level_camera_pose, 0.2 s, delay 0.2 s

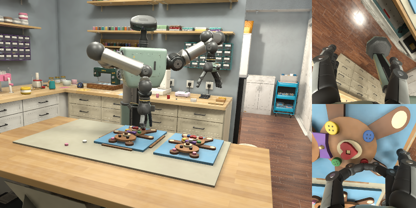R -50 414 1393, 0 100 0, 18 0 98, 0, tips 0 -8 127, 23 83 143, 0 4 128, -23 84 142. L 343 192 1663, 0 100 0, -95 0 -31, 126, tips 0 76 145, 23 -74 147, 0 -74 147, -23 -74 147. Base. Camera 1324, 1 19 98, 100 -4 0
R487604598500600500518500598000t500500500i500500500m500500500r500500500 L586548666500600500405500469126t500500500i500500500m500500500r500500500 B500500500

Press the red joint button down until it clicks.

R487603599500600500518500598000t500506497i500497501m500489494r500497501
